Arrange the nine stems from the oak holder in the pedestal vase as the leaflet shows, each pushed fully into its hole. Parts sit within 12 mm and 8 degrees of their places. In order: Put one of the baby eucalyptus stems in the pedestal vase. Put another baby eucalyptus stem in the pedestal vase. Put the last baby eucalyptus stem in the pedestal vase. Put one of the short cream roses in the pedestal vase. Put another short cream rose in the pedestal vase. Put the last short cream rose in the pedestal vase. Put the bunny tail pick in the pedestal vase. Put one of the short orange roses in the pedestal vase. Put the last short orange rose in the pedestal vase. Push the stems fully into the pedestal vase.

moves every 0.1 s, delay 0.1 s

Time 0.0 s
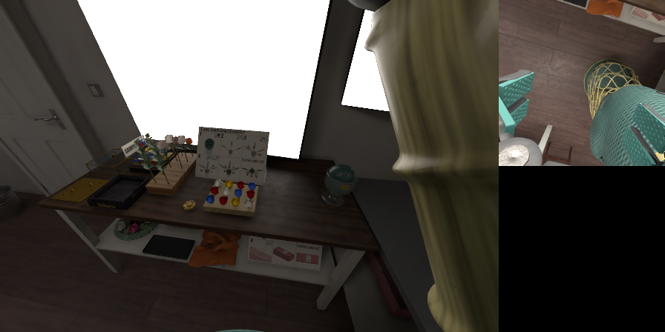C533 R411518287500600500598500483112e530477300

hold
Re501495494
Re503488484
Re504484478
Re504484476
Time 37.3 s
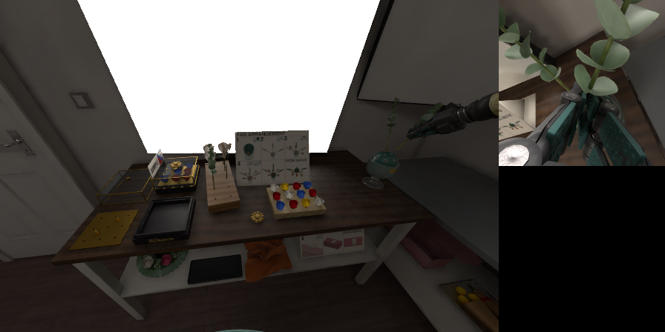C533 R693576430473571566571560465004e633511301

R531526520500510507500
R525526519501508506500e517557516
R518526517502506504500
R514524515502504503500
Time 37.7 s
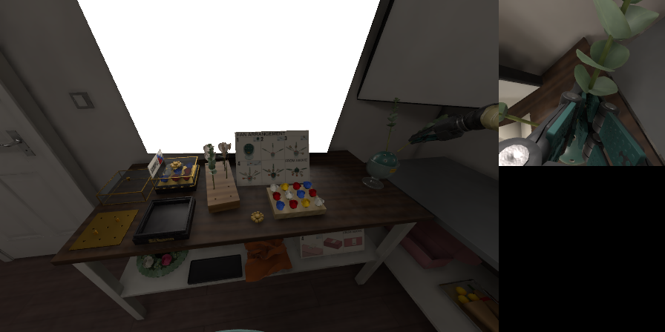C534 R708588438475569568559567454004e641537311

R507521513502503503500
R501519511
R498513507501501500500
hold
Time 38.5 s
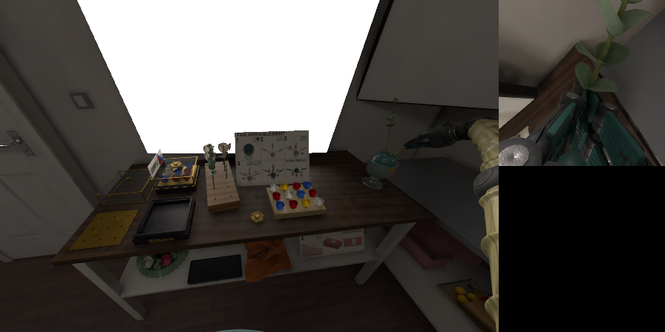C533 R712597444474566571552571452004e643559316

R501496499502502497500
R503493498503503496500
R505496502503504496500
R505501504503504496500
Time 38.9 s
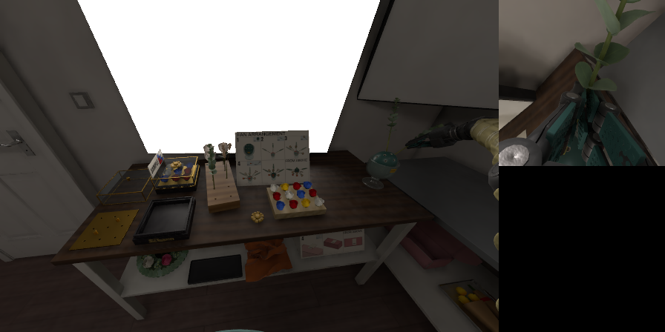C533 R713596443478565573553571453004e643550313

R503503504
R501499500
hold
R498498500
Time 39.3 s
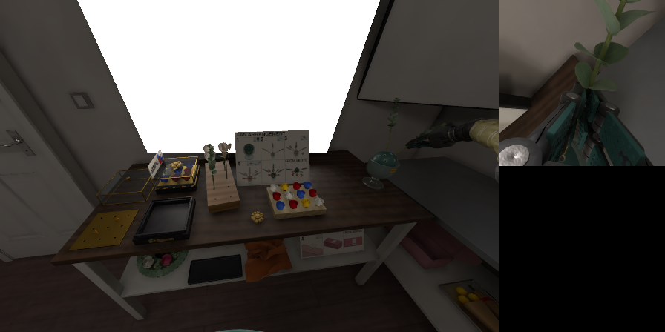C533 R715597444483564575553570453004e643548313

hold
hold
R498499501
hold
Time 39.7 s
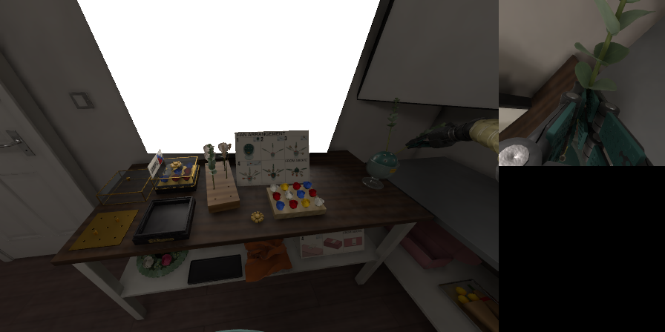C533 R715596444483564575553570453004e643547313

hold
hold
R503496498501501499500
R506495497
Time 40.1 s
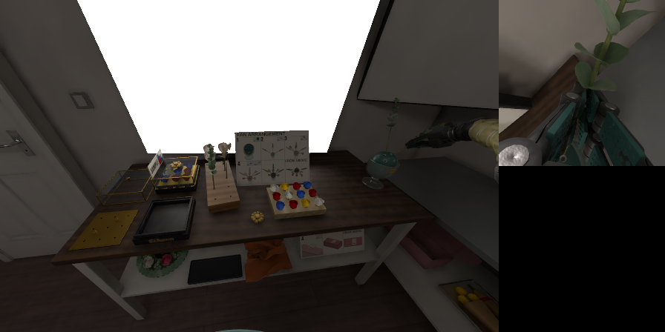C533 R714596445483564575553570453004e643548313

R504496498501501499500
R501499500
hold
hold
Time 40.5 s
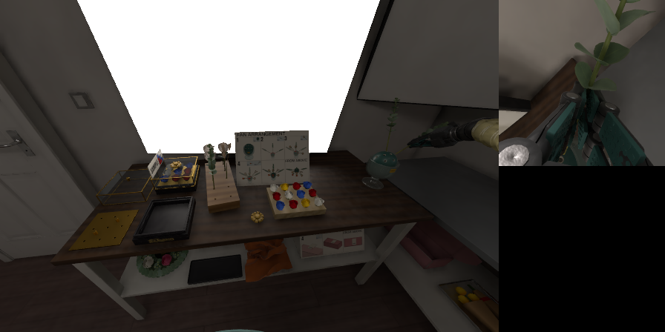C533 R716595444485563576554570453004e643547312

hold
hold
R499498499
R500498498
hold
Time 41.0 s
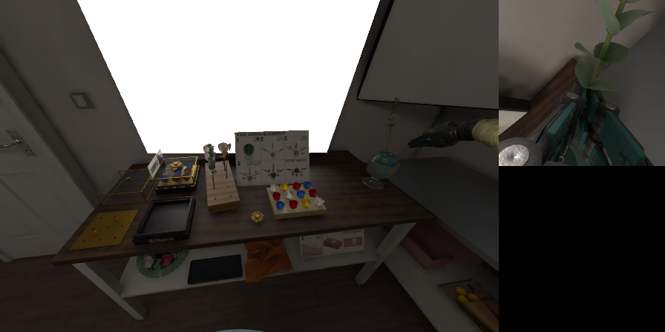C533 R716595444485563576554570453004e643546312

hold
hold
R496500500500500501500
R493502500499499501500
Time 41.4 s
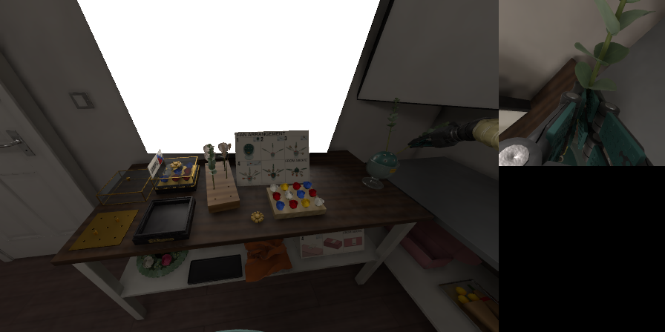C533 R716595444485563576554570453004e643546312

R493502500
R493503500
R493502499500499501500
R492503498499499501500
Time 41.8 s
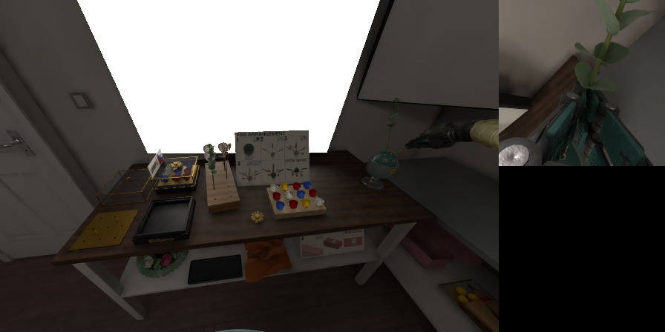C533 R714597444483563576553570453004e643545312

R491505498499499501500
R488506498499499501500
R487506498499499500500
R487506498499499500500
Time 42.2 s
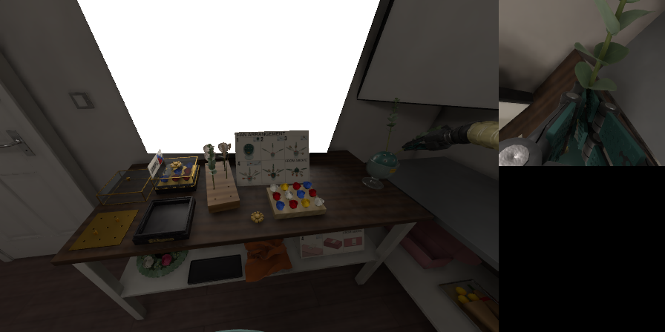C533 R710600443481564574553571453004e643542311

R489505498
R491505498
R492504498
R494502499500500500500
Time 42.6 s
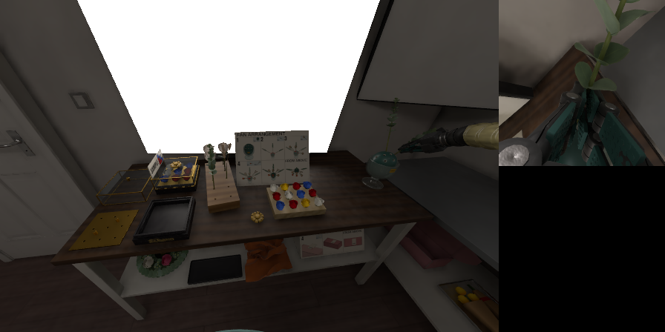C533 R705602442480564574553571453004e642537309

hold
hold
R497501500499500500520
hold
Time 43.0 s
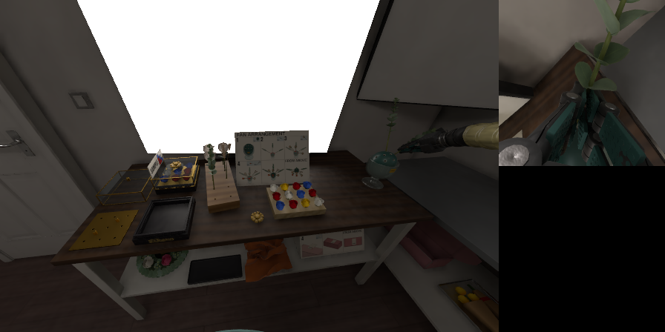C533 R705602442480564574553571453004e642536309

R498500500500500500500
hold
hold
hold
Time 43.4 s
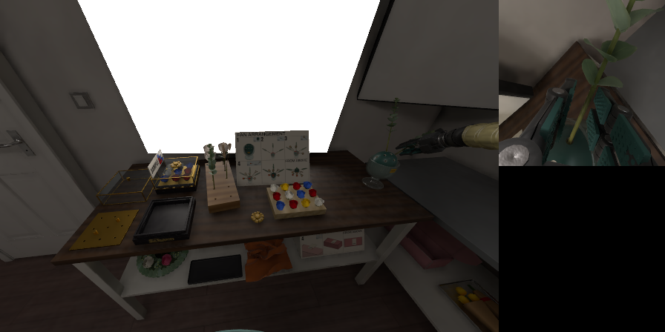C533 R704603442480565574553570453026e642536309

hold
R499493491
R499488482
R498484479
R495486481500499500500e500477485
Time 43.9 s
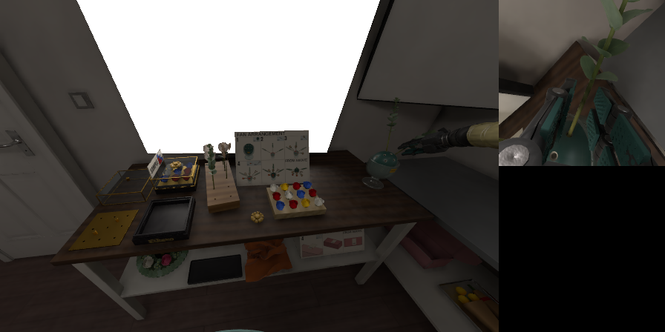C534 R704601438480564574553570453026e642531305

R487490482499497500500
R477492481498494500500
R466492478497491500500
R457492477497489500500
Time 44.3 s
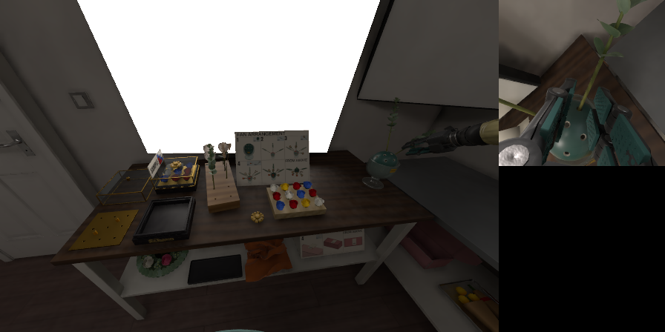C533 R699596430477565573555570455026e642519297

R451493477497488500500
R448495478497487500500
R446496479497486500500e488476488
R446496481497485500500e487478491
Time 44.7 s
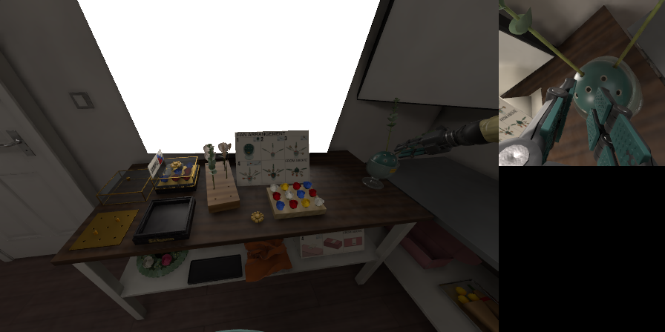C533 R679593420466567565562569462026e639507289

R445497482497485499500e488481493
R445499484498485499500e488484494
R445500486498485500500e489487497
R445501487499484500500e489489499
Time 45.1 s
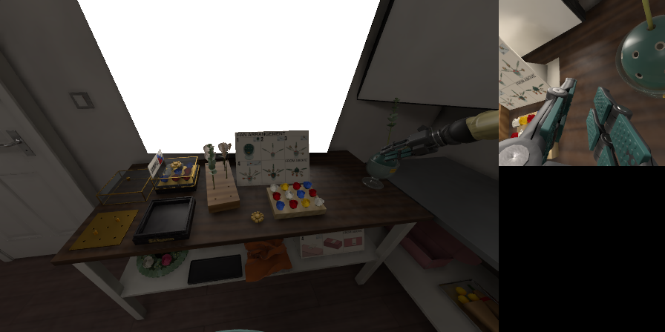C533 R655592413454570555570567474026e634497285

R444501489500484499500e490491501
R443502491500484499500e490493503
R444503493501484499500e490495505
R444504495502484499500
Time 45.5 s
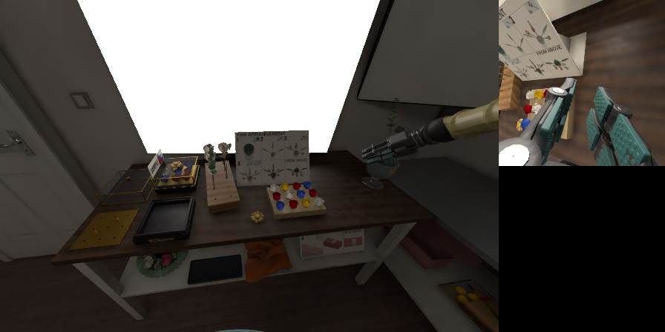C533 R631593408443570543575566491026e630493284

R444505496503484499500
R444506498504484500500
R444507500505484500500
R445509501506484500500e492504515
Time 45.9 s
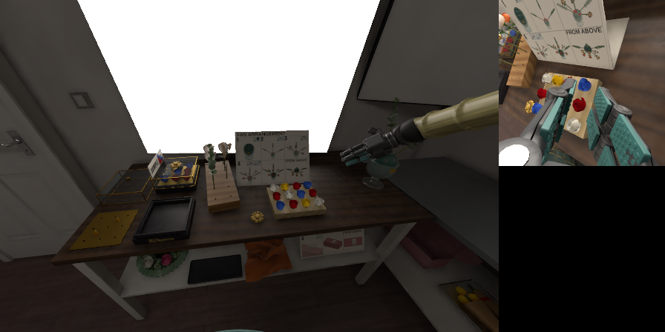C533 R606595407436570532576564512026e626492287

R445509502507485500500
R445509503508485500500
R446510504509485500500
R446511506510486500500
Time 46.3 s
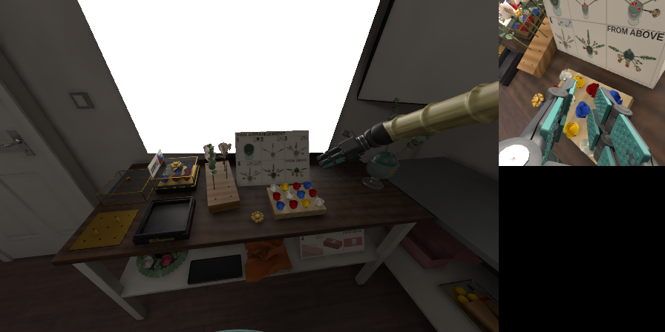C533 R582600408430568523570561536026e623495294

R446512506511486501500
R446511505512486501500e496515519
R447511504513487501500e494515519
R446511504513487501500
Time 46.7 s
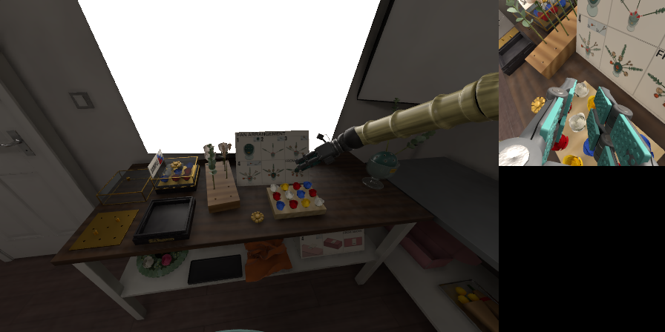C533 R558605410425564517560553560026e621501302

R446512504513487502500
R446512504513487502500
R446512503513488502500
R446511502513488502500e490521523
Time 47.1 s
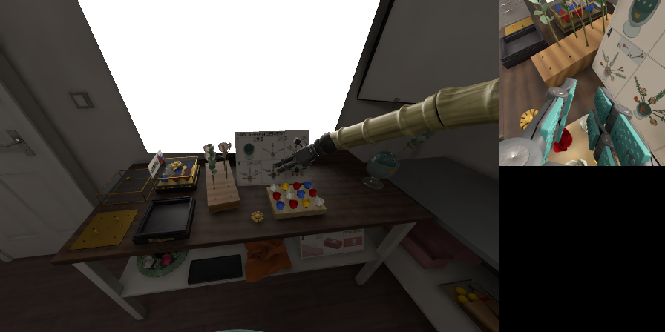C533 R534610412421560513544540580026e618509312

R446510501513488502500e488521523
R445511500513489502500e488523523
R446511499513489502500e487524523
R446511498513489502500e484524523
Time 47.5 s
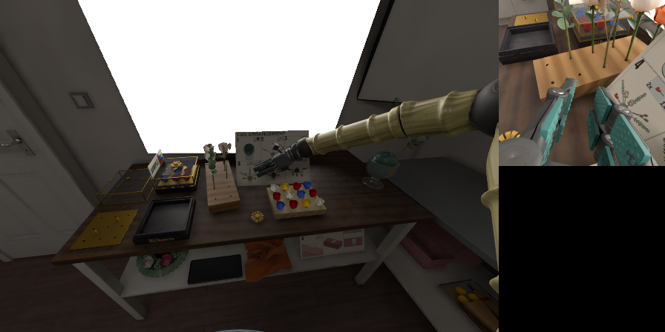C533 R510615413418556510527524593026e613518322

R446510497512489502500e482523522
R446510496511490502500e479522521
R451509497510492502500e479520519
R456509497508493502500e480518517
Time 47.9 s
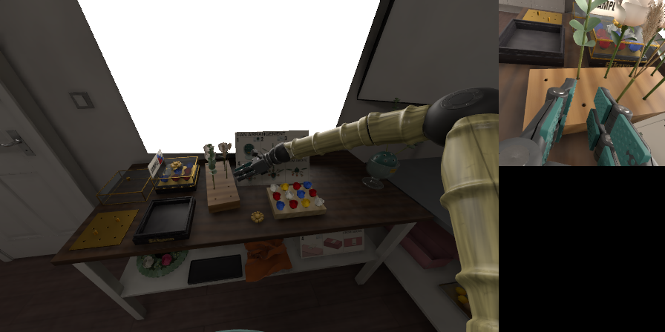C533 R487619412415553505510507599026e604527332

R465507497506495501500
R475505498503498501500
R488502499
R497501500
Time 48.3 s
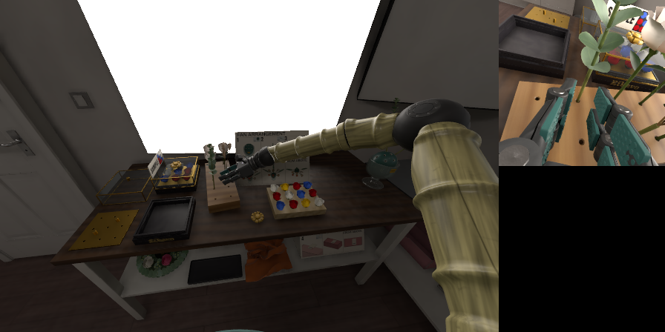C533 R471623411414551503502499600026e597533338

hold
R500500500
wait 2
R501500500
R501501501
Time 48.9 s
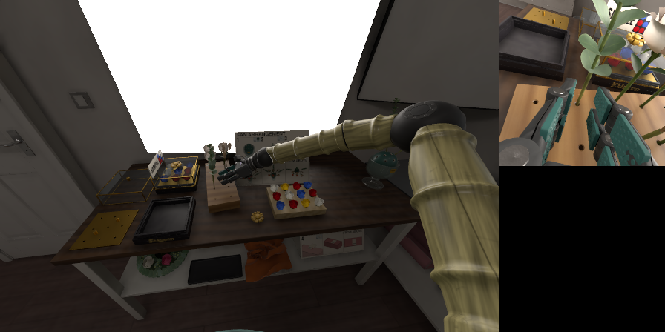C533 R470623411414551503503498600026e596533338

hold
R500500500
hold
hold
R491506501500500499500
